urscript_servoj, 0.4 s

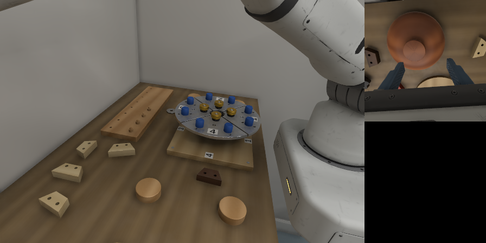R joints -35 58 52 0 70 36, 648 412 122, -1 -1 -100, -1 -100 1, 80. Torso joints 554. Base. Camera 334 476 388, 17 -84 -51, -97 -23 6
servoj([-0.6114, 1.0201, 0.9119, 0.0002, 1.2224, 0.6207])
rq_move(70)
set_torso([0.554])
set_base([0.000, 0.000, 0.0000])

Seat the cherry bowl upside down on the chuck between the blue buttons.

servoj([-0.6270, 1.1199, 0.7603, 0.0022, 1.2668, 0.6363])
